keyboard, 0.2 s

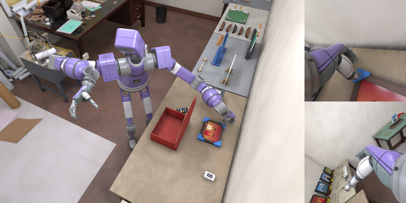R -333 816 609, 45 35 -83, -89 7 -45, 96, tips 15 -12 123, 21 106 124, 4 106 125, -13 107 122. L 557 1234 818, -1 100 -3, -95 -2 -32, 39, tips 14 -21 124, 24 -75 125, 6 -75 125, -10 -40 66. Base. Camera 1269, 0 77 64, 100 -1 0

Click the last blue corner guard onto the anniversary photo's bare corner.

L> f1 z12 thumb 1 4 0
